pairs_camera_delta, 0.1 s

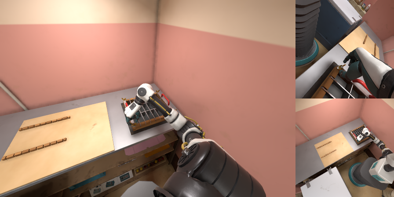R -91 149 664, -2 77 63, -81 36 -46, 16, tips 15 25 124, 15 69 125, 6 43 74, -10 40 66, -22 39 59. Base. Head -45 38. Camera 629, 2 -77 -64

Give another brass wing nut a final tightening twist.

position x=+0 y=+9 z=+7 rotation rx=+0.1 ry=+0.0 rz=+0.0 grip=-1 thumb thumb_x=+0 thumb_y=+0 thumb_z=+0 index index_x=+0 index_y=+0 index_z=+0 middle middle_x=+0 middle_y=+0 middle_z=+0 ring ring_x=+0 ring_y=+0 ring_z=-1 little little_x=+0 little_y=+0 little_z=+0 | base forward=+0 left=+0 turn_left=+0.0
